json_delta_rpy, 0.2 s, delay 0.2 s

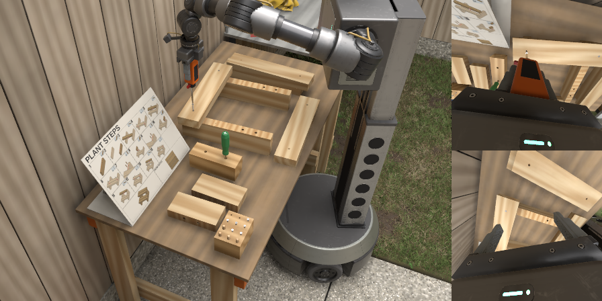R 427 -289 313, 0 0 -100, -97 -23 0, 106. L 607 28 305, 1 0 -100, -46 -89 -1, 42. Base. Camera 443 1493 1338, 2 -72 -70, -100 -2 0

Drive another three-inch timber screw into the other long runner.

{"left": {"position": {"x": -0.2, "y": -0.1, "z": -0.8}, "grip": 0.23}}
